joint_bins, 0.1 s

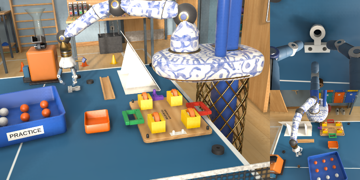R joints 25 76 19 49 -22 59 -73, 653 -189 49, -1 0 -100, 43 90 0, 53, tips 0 -35 146, 30 17 146, -30 17 147. Torso joints 592. Base. Camera 499 1306 566, -13 -92 -37, -99 16 -5

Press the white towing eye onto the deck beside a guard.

128 128 128 128 128 128 128 95 128 128 128 128 128 128 128 128 128 128 128 128 128
